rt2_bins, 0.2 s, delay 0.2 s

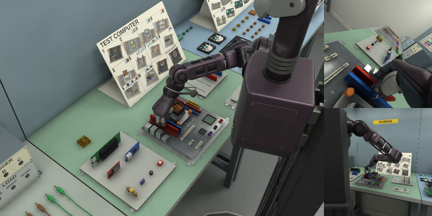R 374 -181 47, 2 -1 -100, 36 93 0, 0, tips 12 32 103, 21 45 105, 5 45 104, -9 36 48, -19 34 44. Base. Camera 134 670 1043, 20 -67 -72, -96 -29 0

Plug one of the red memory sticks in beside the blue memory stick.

0 128 128 124 128 128 128 255 128 128 128 128 127 128 128 128 128 128 129 128 128 128 128 128 128 128
